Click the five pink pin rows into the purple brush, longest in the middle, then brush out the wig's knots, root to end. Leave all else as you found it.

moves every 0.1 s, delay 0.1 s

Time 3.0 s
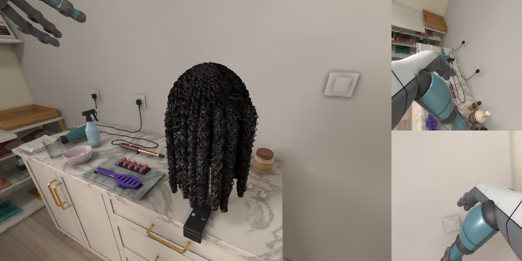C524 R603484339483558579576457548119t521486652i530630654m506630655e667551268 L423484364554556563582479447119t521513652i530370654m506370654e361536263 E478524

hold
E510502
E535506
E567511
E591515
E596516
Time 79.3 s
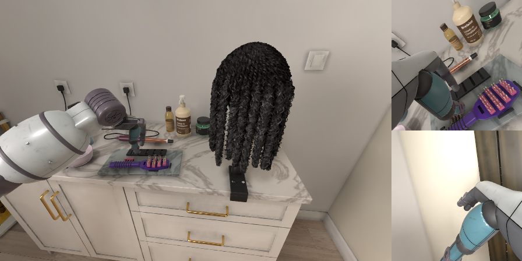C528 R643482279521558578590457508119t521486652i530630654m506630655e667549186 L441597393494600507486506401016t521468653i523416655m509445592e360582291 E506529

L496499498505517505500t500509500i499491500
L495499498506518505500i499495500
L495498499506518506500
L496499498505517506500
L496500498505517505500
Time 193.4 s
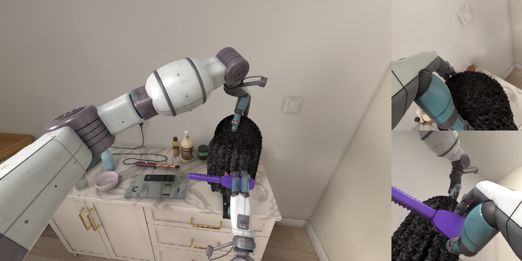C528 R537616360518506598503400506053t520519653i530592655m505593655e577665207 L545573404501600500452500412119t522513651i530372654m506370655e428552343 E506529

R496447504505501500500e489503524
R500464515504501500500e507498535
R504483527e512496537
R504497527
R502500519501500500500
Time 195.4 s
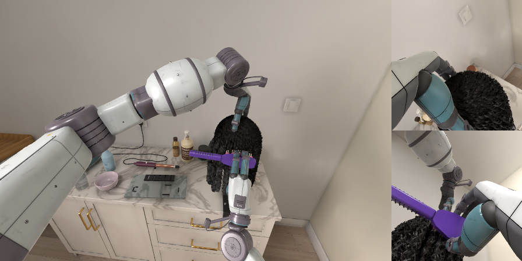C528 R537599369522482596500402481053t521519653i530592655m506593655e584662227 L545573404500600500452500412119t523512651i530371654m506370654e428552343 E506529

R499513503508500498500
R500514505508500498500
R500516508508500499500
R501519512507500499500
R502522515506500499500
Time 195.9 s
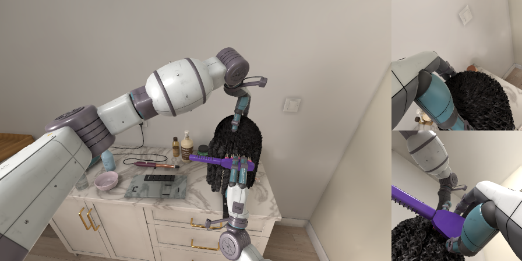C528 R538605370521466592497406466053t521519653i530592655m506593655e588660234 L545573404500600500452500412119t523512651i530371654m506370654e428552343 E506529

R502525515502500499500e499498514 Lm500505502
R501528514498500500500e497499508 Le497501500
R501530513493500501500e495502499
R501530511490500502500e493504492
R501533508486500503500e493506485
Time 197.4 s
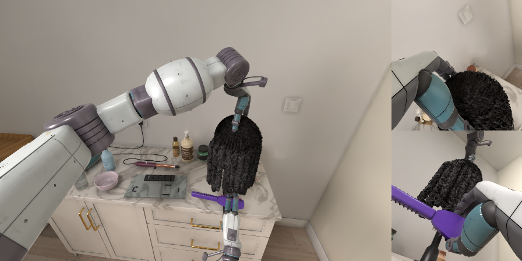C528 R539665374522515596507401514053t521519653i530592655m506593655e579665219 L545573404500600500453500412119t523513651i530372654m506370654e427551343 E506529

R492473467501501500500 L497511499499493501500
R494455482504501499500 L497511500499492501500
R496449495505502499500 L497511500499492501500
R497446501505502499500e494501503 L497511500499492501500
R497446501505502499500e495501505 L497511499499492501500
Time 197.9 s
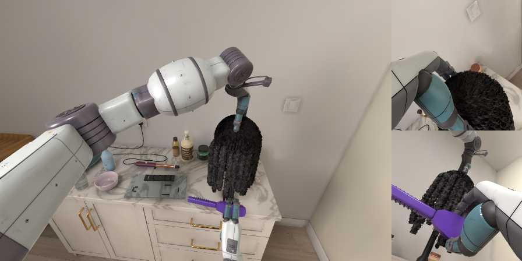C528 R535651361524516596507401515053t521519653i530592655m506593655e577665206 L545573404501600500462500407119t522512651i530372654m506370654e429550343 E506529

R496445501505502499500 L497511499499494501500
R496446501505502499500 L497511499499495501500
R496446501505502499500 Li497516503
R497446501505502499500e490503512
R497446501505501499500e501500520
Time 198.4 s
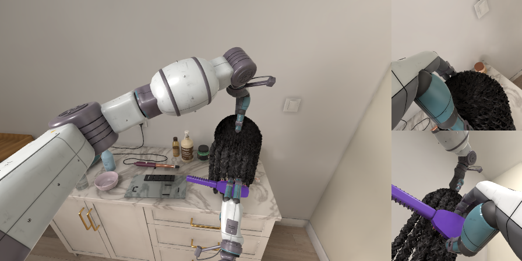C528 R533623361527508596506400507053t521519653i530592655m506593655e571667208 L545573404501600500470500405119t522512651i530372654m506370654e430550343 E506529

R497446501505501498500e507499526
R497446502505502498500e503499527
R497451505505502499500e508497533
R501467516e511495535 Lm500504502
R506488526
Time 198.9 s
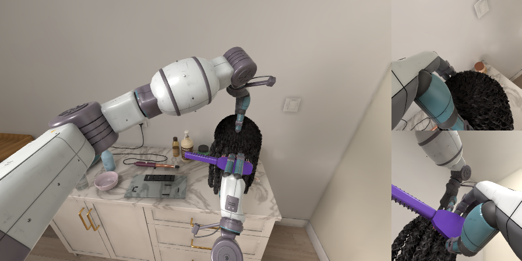C528 R532595362531500595504400499053t521519653i530592655m506593655e571666221 L545573404501600500470500405119t522512651i530371654m506370654e430550343 E506529

R507500525
R504501517
R502501508 Lm500505501
hold
R500501505
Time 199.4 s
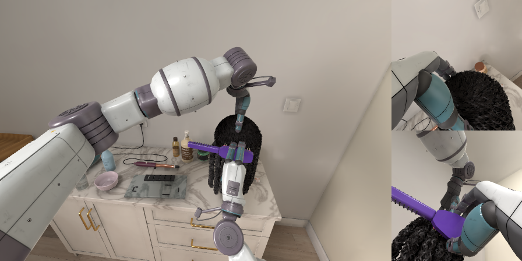C528 R535592371531499595503400498053t520519653i530592655m506593655e573665231 L545573404501600500470500405119t523512651i530371653m506369655e430550344 E506529

Lm500505500
hold
hold
hold
hold
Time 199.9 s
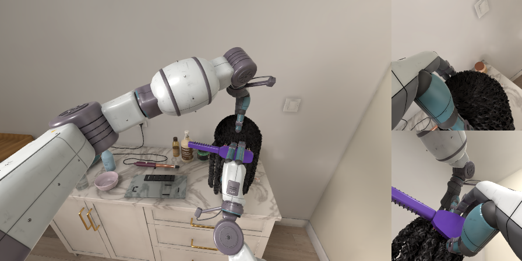C528 R535592371531499595504400498053t520519653i530592655m506593655e573665231 L545573404501600500470500405119t523512651i530371653m506369654e430550344 E506529

Lm500506501
hold
hold
hold
R500502502503498498500 Lt499497501
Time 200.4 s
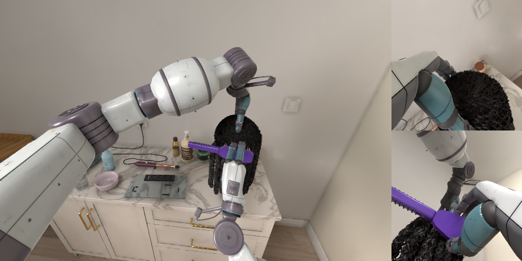C528 R535592371531499595504400498053t520519653i530592655m506593655e573665231 L545573404501600500470500405119t523512651i530371653m506369654e430550344 E506529

R499504499505497497500 L497510499
R499510499506497497500
R499516500507499497500
R498519501508500497500t508553483 Lm500505501
R498517502509500497500 Lt499496500
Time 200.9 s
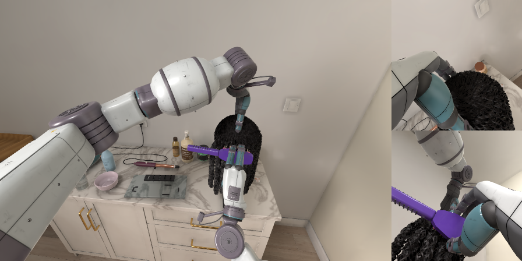C528 R534595370528491596499400491053t520519653i530592655m506593655e581663231 L545573404501600500470500405119t522513651i530372654m506370654e430550343 E506529

R499515503509500498500
R500513503508500498500
R500512503508500497500 Li498516504
R500513504508500497500
R500515506509500497500
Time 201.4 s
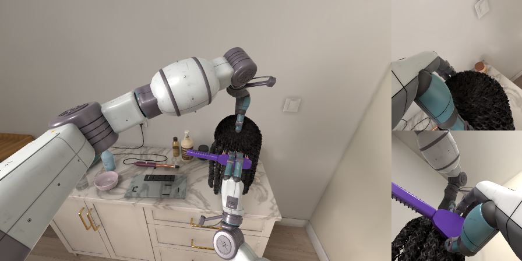C528 R535601371527475593495403475053t523519653i529592655m506592655e587660235 L545573404501600500470500405119t523512651i530371653m506370654e430550343 E506529

R501518509508500497500
R503522512506500498500t504553483e504495517
R503524513504500499500
R503528514500500500500
R502530514496500501500
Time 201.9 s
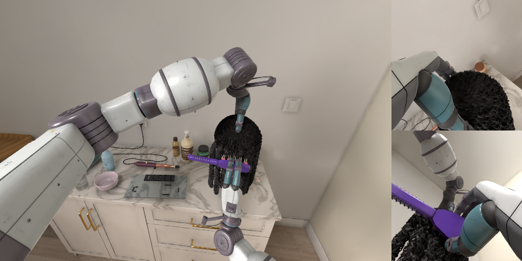C528 R536610374526461589491408463053t522519653i529592655m506592655e590657243 L545573404501600500470500405119t522512650i530371654m506369654e430550343 E506529

R502531512491500503500
R502532510487500504500
R500538507484500505500e493506482 Lt498496501
R500546503483500505500e493507480
R499551500484500505500e492507479 Lt498496501i499516504
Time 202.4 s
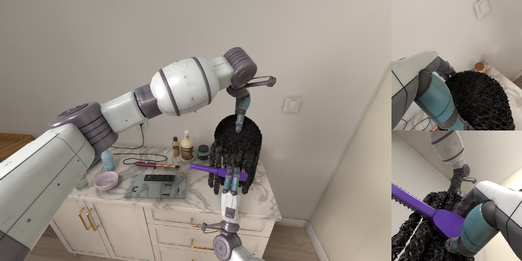C528 R537627379527477593495403477053t522519653i529592655m506592655e586660239 L545573404501600500470500405119t522512650i530371654m506369654e430550343 E506529

R499555498484500505500
R499554499485500505500
R498554497485500504500
R495550489484500504500e492506476
R492542477485500505500 Li498516503m501506501
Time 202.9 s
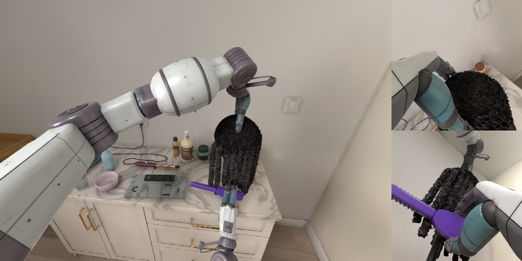C528 R537653379528502596503400501053t522519653i529592655m506592655e580663229 L545573404501600500470501405119t522512651i530371654m506370654e430550343 E506529

R488518465491500503500 L497510499499498501500
R487491459 L497510499499497501500
R490466471502501499500e502499475 L497510498499495501500
R494452486504501499500t504553483e501499490 L497510499499493501500
R496444498505502499500e499500501 L497510499499491501500m499506502
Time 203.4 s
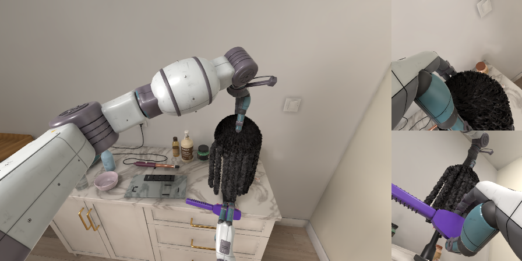C528 R532661363528519594507402517053t522519653i529592655m506592655e578665213 L545573404501600500473500404119t521512651i531371654m507369654e431550343 E506529

R496444500505502499500 L497510499499491501500
R496442501505502498500 L497510498499491501500i497516504
R496443501505502498500e493502508 L496510499499492501500m499506501
R497444501505502498500e493501511 L496510499499493501500t500496501i496516504
R497443501505502498500e492501513 L497510499498495501500
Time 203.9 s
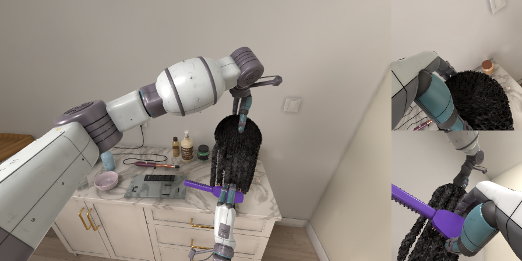C528 R530634362531512594506401510053t522519653i529592655m506592655e575666214 L545573404501600500485501401119t521512651i531371654m507369655e433549344 E506529

R496443501505502499500 Li496516503m499506501
R496444501505502499500 Lt500496501
R496444502505501498500e498499525 L496510498m499506500
R497447504505501498500e510495534
R503464515504501499500e510494535
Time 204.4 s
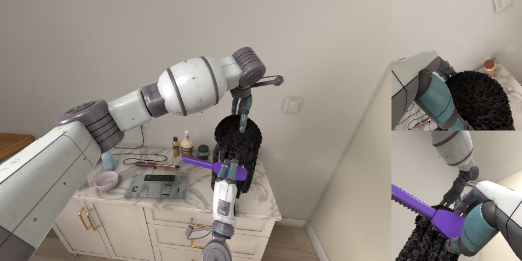C528 R529604363535503594503400502053t522519653i529592655m506592655e570666222 L545573404501600500490501401119t522512651i530372654m506370655e434549344 E506529

R508483525
R508497525 Lt498496501
R506499517501500500500 Lm500506501
R503501508
Lt497496500
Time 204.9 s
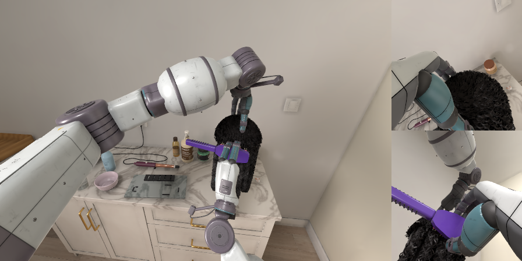C528 R531591371536499593502400498053t521519653i529592655m506592655e572664234 L545573404501600500490500401119t523512651i529371654m505370654e434549344 E506529

R502502508 Lt496497500i498517504
L498510499499499501500t495497500
hold
R503502507 Lm501507502
hold
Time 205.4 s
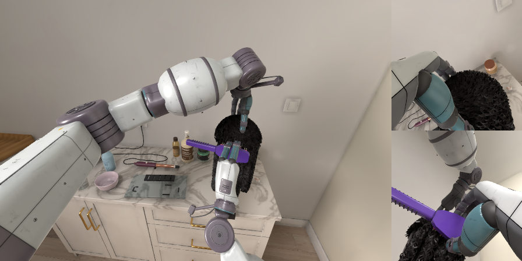C528 R532591372536499593502400499053t521519653i529592655m506593655e572664235 L545573405501600500490501400119t524511651i530370653m505369654e435549344 E506529

R502503504502499499500 L497510499t495497501
R500504500504499498500 L497511499
R499509499506499497500 L498512499t494496501m500508501
R499514499507500497500
R499518500508500497500
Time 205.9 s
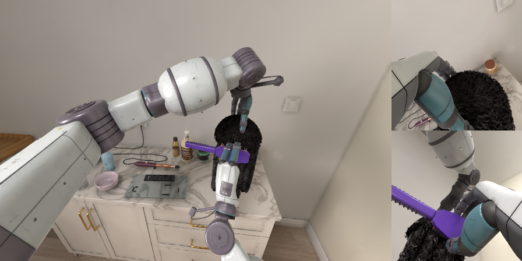C528 R531592371535495593500400495053t521519653i530592655m506593655e575664234 L545573404501600500491501400119t523513651i530371654m506370655e434549344 E506529

R499517501508500497500
R499515502508500497500
R499513502508500497500 L497512498t494495501
R499511502508500497500 Lt494495500
R500510503508500497500 Li498516504
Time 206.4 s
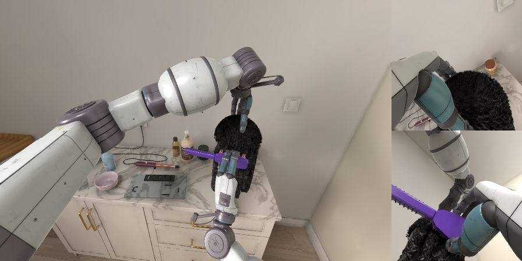C528 R531599371535481592495402482053t521519653i529592655m506592655e582661237 L545573404501600500491500400119t522513651i530371654m506370655e435549344 E506529

R500512504508500497500e511494513
R502514507508500496500 Lm501507501
R503516511507500497500
R504520514506500498500 Lt493496501i499517504
R504523514
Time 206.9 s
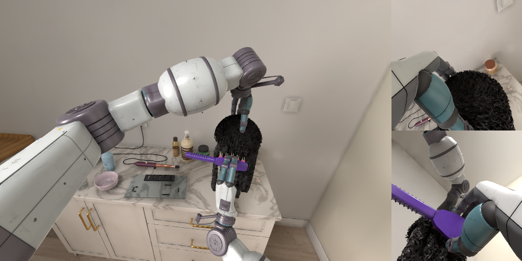C528 R532606373533464588489407466053t521519653i529592655m506593655e587658243 L545573404501600501491501400119t522512651i530371654m506369654e434549344 E506529

R504526514
R504528513495501501500 Lt494495500
R504529513491501503500e494503496
R503532511488500505500 Li497516503
R502535508485500506500
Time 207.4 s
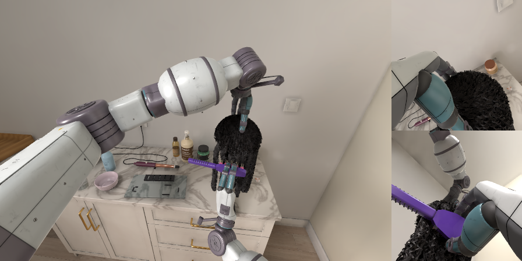C528 R534619378533466588489406467053t521519653i529592655m506593655e585658245 L545573404501600501491501400119t521512651i531371654m506369654e434549344 E506529

R500542505484500506500
R499546501485500506500e489508481
R498551499485500506500e490507482 Lm500508501
R498552499486500506500e489506483
R498553498486500506500e488507483 Lt496495501
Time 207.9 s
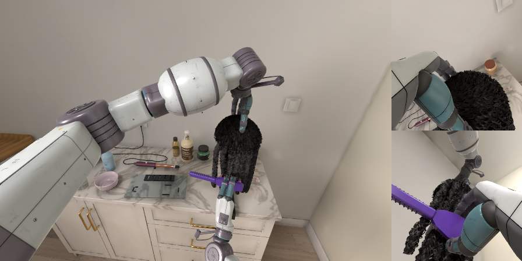C528 R535642380535492593499400492053t521519653i529592655m506593655e580662237 L545573404501600501491501400119t521512650i530371653m506369654e434549344 E506529

R497552496486500506500e488506482
R493544485486500505500e489507475 L497512498498499501500t496495501m499508501
R488529472488500504500e491506466 L497511498498498501500
R484507463492500503500e494505463 L496512498498496501500
R484482465499501501500e498503471 L496512498499494501500m500507501
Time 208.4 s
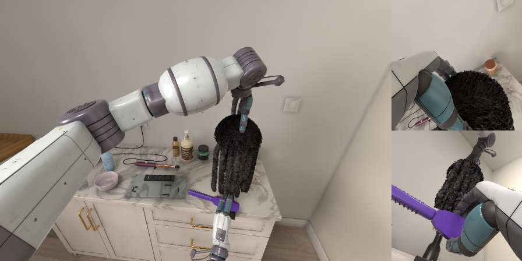C528 R532666373535517592509402515053t521519653i529592655m506593655e574665225 L545573404501600500492500400119t520513650i530372654m506370654e435548343 E506529

R489461477503501499500 L496512498498492501500t498495501
R493452491504502498500 L496512498498491501500m499507502
R496446499505502498500 L496512498499492501500t499496501
R496446501505502498500e498500507 L496512498498492501500m499508502
R497446501505502498500 L496512498498493501500t500496501
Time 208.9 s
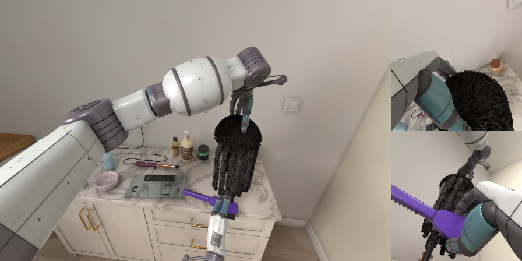C528 R527648363537515592508401513053t521519653i529592655m506593655e572666216 L545573404501600501503501400119t520513651i531371653m506369654e437548344 E506529

R497445502505502498500 L497512498498495501500i496516504
R497446501505501498500e494500511 L497512497498497501500
R496445501505501498500e499499516
R497445501504502498500e509496527 L497512498m499508501
R497446501504502498500e507496528 L497512498
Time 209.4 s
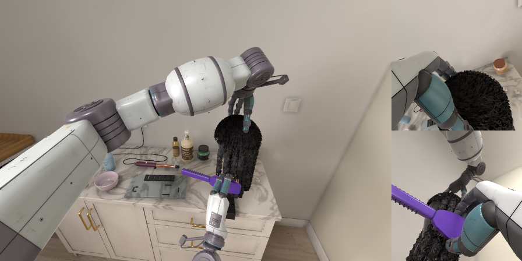C528 R526619364540507591505400505053t521519653i529592655m506593655e570666222 L545573404501600501509501400119t522512651i530371654m506369655e439548344 E506529

R497447502505502498500e499497525
R497447504505501498500e498496527
R501459511504501498500e503494529
R509480522e506493526
R512496525e506495519 Lt496496501
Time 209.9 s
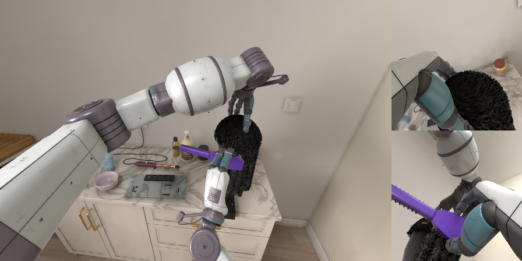C528 R525592366543499590502400498053t521519653i529592655m506593655e571664237 L545573404501600501509501400119t523512651i530371654m505370655e439548344 E506529

R509501520e505496513
R504502510 Lt496495501
R501501505 Li497516503m500507501
hold
hold
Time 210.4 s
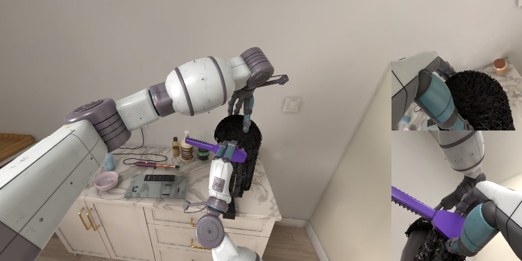C528 R529591373544498590501400498053t521519653i529592655m506592655e573663242 L545573405501600501509501400119t523512651i530371654m505369654e439548344 E506529

hold
R501501505 Lt495496501m500508501
hold
R500502504501500499500
R498503501502499498500 L497510498
